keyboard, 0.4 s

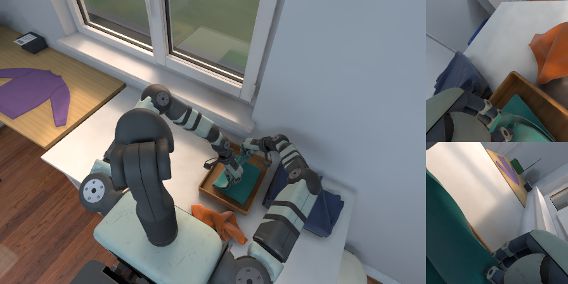R 213 915 626, -7 99 12, -86 -12 49, 0, tips 15 42 100, 19 50 106, 4 48 105, -11 42 102. L 134 914 491, -11 99 6, -86 -13 49, 1, tips 16 -36 102, 18 -52 106, 6 -48 105, -10 -43 103. Base. Camera 1028, 5 80 60, 100 -7 0

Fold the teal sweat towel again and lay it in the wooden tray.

R> d22 f21 s13 i2 j3 L> d20 f22 s12 i2 j3 x1
